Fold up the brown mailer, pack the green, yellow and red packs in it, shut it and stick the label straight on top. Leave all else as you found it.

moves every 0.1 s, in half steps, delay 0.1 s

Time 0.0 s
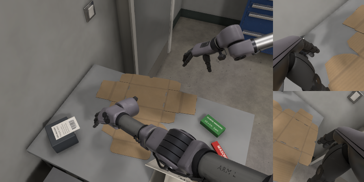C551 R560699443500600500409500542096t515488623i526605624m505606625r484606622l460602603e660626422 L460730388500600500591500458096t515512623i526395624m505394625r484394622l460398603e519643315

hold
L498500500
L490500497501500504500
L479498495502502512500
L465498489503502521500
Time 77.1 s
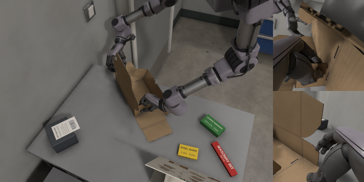C551 R463738483518581444428472436056t515512624i524582626m505583625r486583622l464583609e531655524 L494748418430570487531513406000t511461623i521447625m505450624r488456555l472459551e588655410

R484510510510528477500
R484510510509528479500
R485510508511526479500
R487508508511524479500
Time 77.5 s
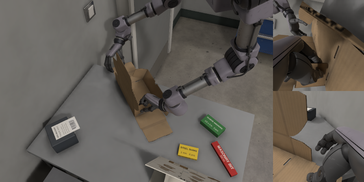C551 R459740484521581446414489450056t515511624i524582626m505583625r486583622l464583609e534656522 L494748418430570487531513406000t511461623i521447625m505450624r488456555l472459551e588655410

R491506507506516487500
R497502504503506496500
hold
hold
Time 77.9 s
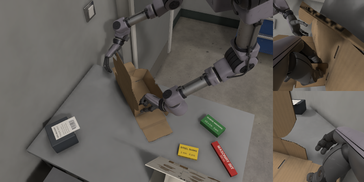C551 R458741485522582447408499461056t515511624i524582625m505583625r486583622l464583609e535657520 L494748418430570487531513406000t511461623i521447625m505450624r488456555l472459551e588655410

hold
R504502499
R510500485
R515500470
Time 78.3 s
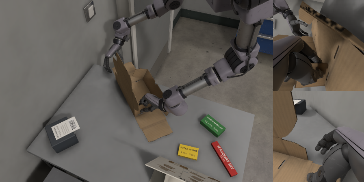C551 R458742485522582447408499460056t515511624i524582626m505583625r486583622l464583609e535657520 L494748418430570487531513406000t511461623i521447625m505450624r488456555l472459551e588655410

R516500462
R522500463
R536500489
R551500512
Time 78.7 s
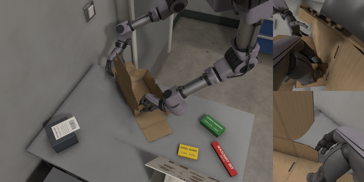C551 R462741477522582447408499460056t515511624i524582625m505583625r486583622l464583609e540658516 L494748418430570487531513406000t511461623i521447625m505450624r488456555l472459551e588655410

R562502520
R564500504
R561500485
R553500468i500497500
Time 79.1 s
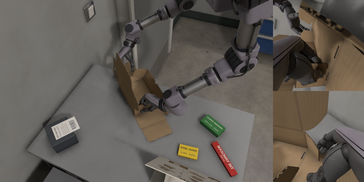C551 R474741479522582448408499460057t515511624i524584626m505583625r486583622l464583609e551658519 L494748418430570487531513406000t511461623i521447625m505450624r488456555l472459551e588655410

R541500456
R532500448i500497500
R521502444
R512504433
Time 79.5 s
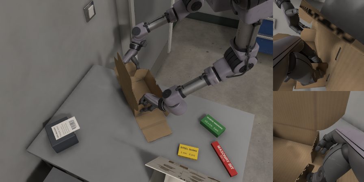C551 R481741472521583448408499461053t515511624i523575625m505583625r486583622l464583609e560657513 L494748418430570487531513406000t511461624i521447625m505450624r488456556l472459551e588655410

R501504427i501511502
R492504434i501515502
R487498466i501510500
hold
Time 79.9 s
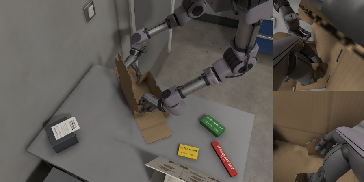C551 R481742460521582447408499461055t515511624i524582626m505580625r486583622l464583609e560659504 L493748418430570486531513406000t511461624i521446626m505450624r488456556l472459551e587656410

Rm500503500
R498500500m500503500
R499498520500498500500i500501500m500503500
R501494545m500503500
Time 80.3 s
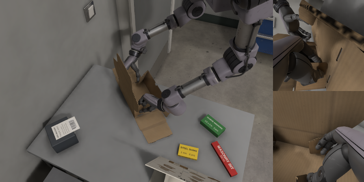C551 R481741460522582447408499461057t515512624i524585626m505581625r486583622l464583609e560659503 L493748418430570486532513406000t512461624i521446626m505450624r488456556l472459551e587656410

R504494563i500500499
R504494567i500499500m500499500
R494492564t500504500
R486492565t499500500i500497500
